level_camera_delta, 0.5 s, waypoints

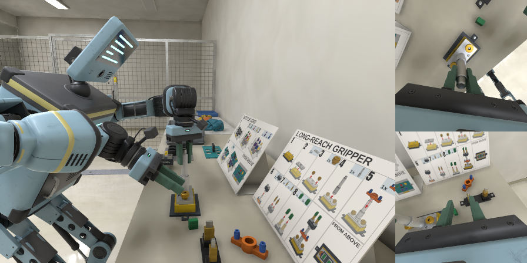R -46 246 528, 82 57 1, 0 1 -100, 36. L -43 240 708, 0 100 0, -86 0 -52, 21. Base. Camera 407, 0 20 98, 100 -1 0

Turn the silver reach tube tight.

R500500500 L500499500500500499515
